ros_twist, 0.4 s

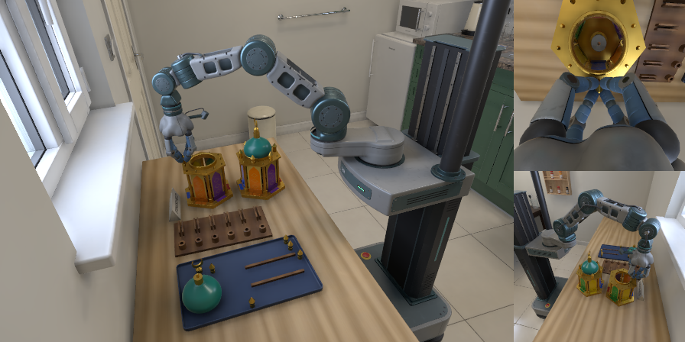R 668 -230 181, 0 0 -100, 71 70 0, 10, tips 0 -15 157, 14 0 158, 0 14 157, -14 0 158. Base. Camera 665 800 730, -20 -82 -54, -96 28 -7

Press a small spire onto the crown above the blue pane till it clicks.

twist: {linear: {x: 0.002, y: 0.000, z: -0.025}, angular: {x: 0.00, y: 0.00, z: 0.00}}
gripper: {position: 0.000}
thumb: {thumb_x: 0.000, thumb_y: 0.000, thumb_z: 0.000}
index: {index_x: 0.000, index_y: 0.000, index_z: 0.000}
middle: {middle_x: 0.000, middle_y: 0.000, middle_z: 0.000}
ring: {ring_x: 0.000, ring_y: 0.000, ring_z: 0.000}
cmd_vel: {linear: {x: 0.000, y: 0.000}, angular: {z: 0.000}}
